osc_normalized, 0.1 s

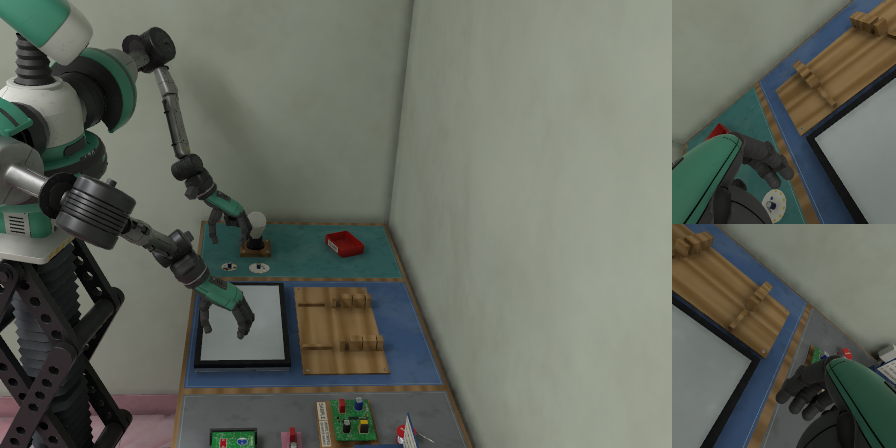R 393 -26 140, 0 -1 -100, 97 26 0, 53, tips 13 12 124, 22 81 126, 4 80 125, -12 80 122, -28 82 109. L 280 364 141, 0 0 -100, -97 -26 0, 52, tips 14 -13 124, 24 -80 126, 6 -80 126, -10 -40 66, -22 -39 59. Base. Camera 779 -1264 1015, -12 89 -43, 98 17 7

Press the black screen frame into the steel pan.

[-0.025, -0.027, 0.045, 0.000, 0.000, 0.000, -0.08, 0.000, 0.000, 0.000, -0.008, -0.010, -0.006, 0.000, 0.000, 0.000, 0.000, 0.000, 0.000, 0.000, 0.000, 0.000, -0.031, 0.013, 0.045, 0.000, 0.000, 0.000, -0.05, 0.000, 0.000, 0.000, 0.000, 0.000, 0.000, 0.000, 0.000, 0.000, 0.000, 0.000, 0.000, 0.000, 0.000, 0.000, 0.000, 0.000, 0.000]
